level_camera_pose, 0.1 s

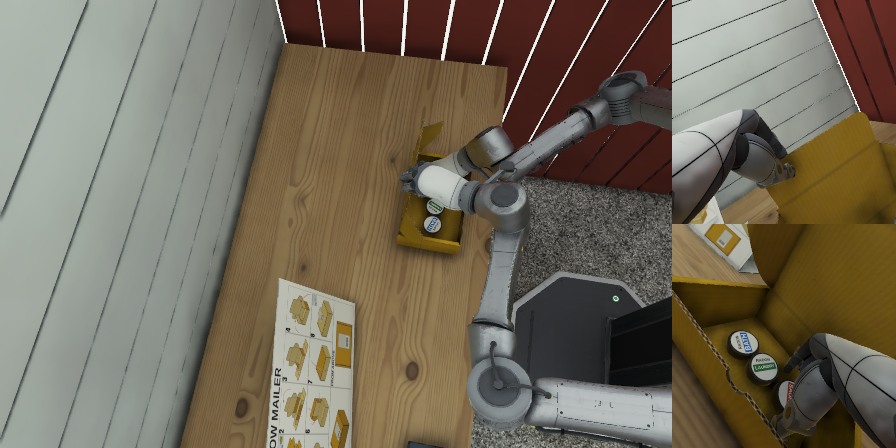R 176 1370 567, -1 100 0, -99 -1 -13, 47, tips 11 6 134, 16 92 136, 7 47 76, -11 44 68. L 92 1096 482, -38 87 32, 83 47 -30, 0, tips 17 -42 135, 18 -61 136, 7 -47 81, -11 -43 71. Base. Camera 1388, -7 94 33, 100 7 0
R544842392499600500401499487047t500500500i500500500m500500500r500500500 L523774371462587532583547470000t500500500i500500500m500500500r500500500 B500500500

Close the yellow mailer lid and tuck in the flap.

R545846392499600500401499487032t500505501i500498500 L523775371461586533582549470000t501495498i501505498m500500499r500500501
